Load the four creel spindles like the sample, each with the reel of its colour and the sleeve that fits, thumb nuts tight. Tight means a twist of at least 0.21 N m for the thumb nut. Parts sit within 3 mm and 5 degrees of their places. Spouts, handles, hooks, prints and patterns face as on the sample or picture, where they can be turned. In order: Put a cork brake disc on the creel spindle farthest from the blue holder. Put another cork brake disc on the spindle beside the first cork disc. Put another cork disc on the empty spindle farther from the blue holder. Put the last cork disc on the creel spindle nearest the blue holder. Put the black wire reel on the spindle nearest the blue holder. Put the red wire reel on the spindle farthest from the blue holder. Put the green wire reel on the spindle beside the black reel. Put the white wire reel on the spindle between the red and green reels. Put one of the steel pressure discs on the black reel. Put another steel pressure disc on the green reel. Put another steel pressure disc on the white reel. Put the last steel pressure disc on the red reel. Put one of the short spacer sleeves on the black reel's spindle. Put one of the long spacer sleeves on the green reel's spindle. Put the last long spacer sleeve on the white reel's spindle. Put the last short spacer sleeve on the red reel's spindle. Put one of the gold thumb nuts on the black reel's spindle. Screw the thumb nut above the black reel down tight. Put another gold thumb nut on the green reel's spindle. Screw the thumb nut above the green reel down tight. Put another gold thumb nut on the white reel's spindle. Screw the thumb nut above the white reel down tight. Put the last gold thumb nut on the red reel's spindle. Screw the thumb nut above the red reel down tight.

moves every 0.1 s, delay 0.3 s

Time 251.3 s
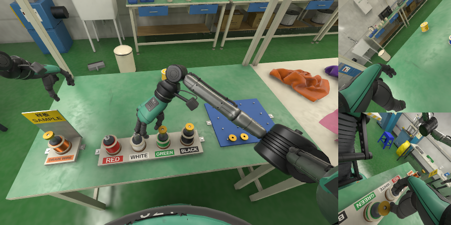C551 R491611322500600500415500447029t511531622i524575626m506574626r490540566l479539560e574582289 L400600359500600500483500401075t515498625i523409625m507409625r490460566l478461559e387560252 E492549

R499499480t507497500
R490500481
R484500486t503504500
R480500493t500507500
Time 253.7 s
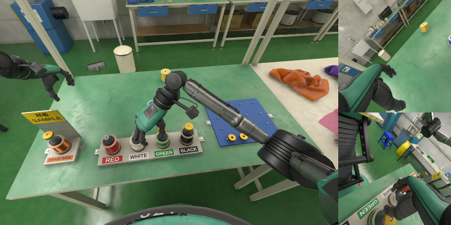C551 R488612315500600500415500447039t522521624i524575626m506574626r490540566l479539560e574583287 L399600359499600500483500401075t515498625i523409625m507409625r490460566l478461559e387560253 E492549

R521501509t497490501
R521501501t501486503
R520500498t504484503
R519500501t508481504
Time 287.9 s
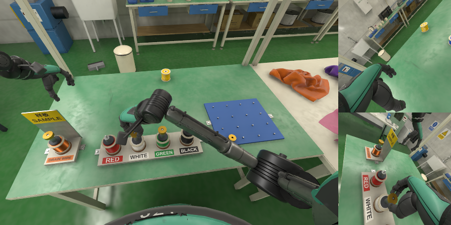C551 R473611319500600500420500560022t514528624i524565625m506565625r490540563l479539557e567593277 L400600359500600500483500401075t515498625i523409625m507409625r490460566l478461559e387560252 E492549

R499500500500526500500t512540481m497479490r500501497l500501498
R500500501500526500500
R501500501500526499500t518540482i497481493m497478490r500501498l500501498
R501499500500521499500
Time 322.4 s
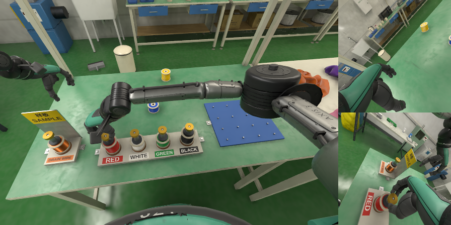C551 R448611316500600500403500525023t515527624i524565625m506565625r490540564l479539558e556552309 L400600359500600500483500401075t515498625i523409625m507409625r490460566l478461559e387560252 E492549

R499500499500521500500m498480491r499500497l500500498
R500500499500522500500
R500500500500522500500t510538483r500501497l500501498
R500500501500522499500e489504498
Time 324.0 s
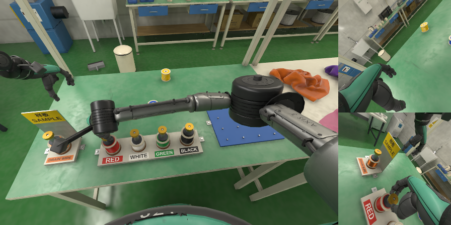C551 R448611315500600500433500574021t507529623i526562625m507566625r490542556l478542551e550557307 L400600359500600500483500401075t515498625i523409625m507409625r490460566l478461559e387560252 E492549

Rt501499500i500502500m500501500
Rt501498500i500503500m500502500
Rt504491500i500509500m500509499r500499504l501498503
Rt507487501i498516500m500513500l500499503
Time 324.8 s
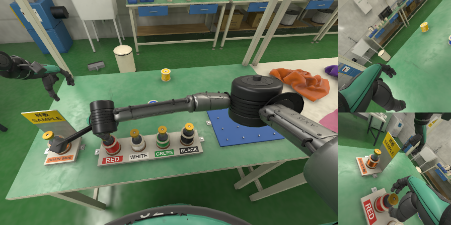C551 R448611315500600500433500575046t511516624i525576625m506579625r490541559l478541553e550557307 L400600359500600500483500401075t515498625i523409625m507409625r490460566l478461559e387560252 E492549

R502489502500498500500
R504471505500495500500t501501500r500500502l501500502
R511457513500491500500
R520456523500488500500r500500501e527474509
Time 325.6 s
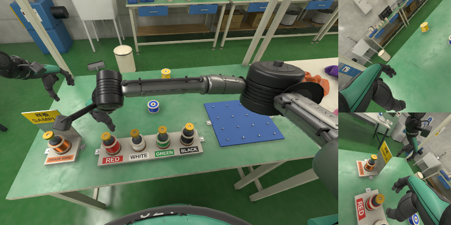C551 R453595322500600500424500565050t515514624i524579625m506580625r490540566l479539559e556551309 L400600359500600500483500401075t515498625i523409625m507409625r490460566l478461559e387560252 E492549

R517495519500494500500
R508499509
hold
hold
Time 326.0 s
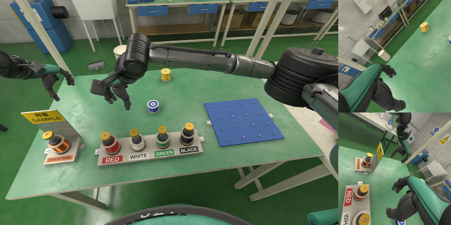C551 R464587334500600500415500553050t515514624i524579625m506580625r490540566l479539560e569544310 L400600359500600500483500401075t515498625i523409625m507409625r490460566l478461559e387560252 E492549

hold
R500500500
hold
hold
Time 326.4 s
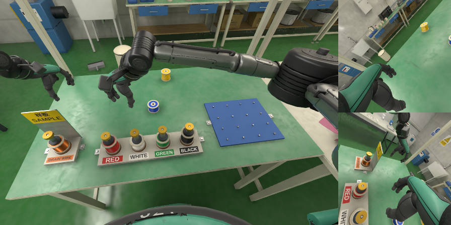C551 R465587335500600500414500552050t515514624i524579625m506580625r490540566l479539560e570544310 L400600359500600500483500401075t515498625i523409625m507409625r490460566l478461559e387560252 E492549

hold
hold
hold
hold
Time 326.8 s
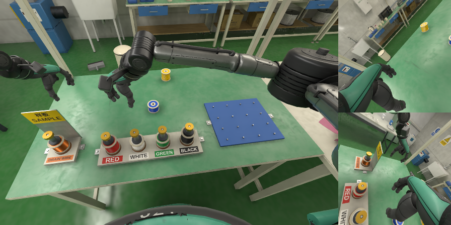C551 R465587335500600500414500552050t515514624i524579625m506580625r490540566l479539560e570544310 L400600359500600500483500401075t515498625i523409625m507409625r490460566l478461559e387560252 E492549

hold
hold
hold
hold
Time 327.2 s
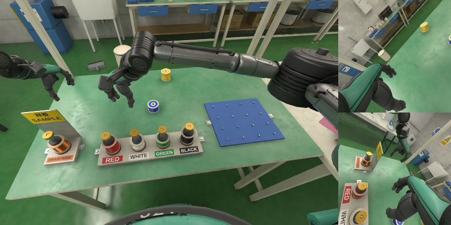C551 R465587335500600500414500552050t515514624i524579625m506580625r490540566l479539560e570544310 L400600359500600500483500401075t515498625i523409625m507409625r490460566l478461559e387560252 E492549

done
